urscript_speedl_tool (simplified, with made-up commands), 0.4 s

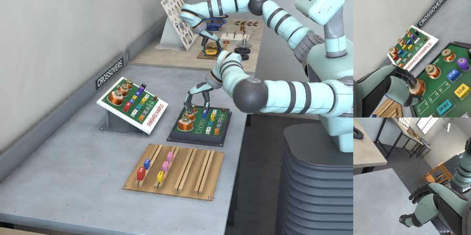R 155 544 1878, 0 100 0, 100 0 -4, 39, tips 12 13 105, 18 65 105, 3 65 105. L 77 603 1396, -1 100 0, 98 1 -20, 27, tips 13 -19 105, 20 -60 105, 5 -59 106. Base. Camera 1538, 0 41 91, 100 -1 0

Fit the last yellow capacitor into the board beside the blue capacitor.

right: speedl(in_tool([0.000, 0.000, 0.000, 0.00, 0.00, 0.00]), a=5)
right: rq_move(130)
right: set_thumb([0.000, 0.000, 0.000])
right: set_index([0.000, 0.000, 0.000])
right: set_middle([0.000, 0.000, 0.000])
left: speedl(in_tool([-0.257, -0.035, 0.001, 0.00, 0.01, 0.02]), a=5)
left: rq_move(169)
left: set_thumb([0.000, 0.000, 0.000])
left: set_index([0.000, 0.004, 0.000])
left: set_middle([0.000, 0.000, 0.000])
set_base([0.000, 0.000, 0.000])
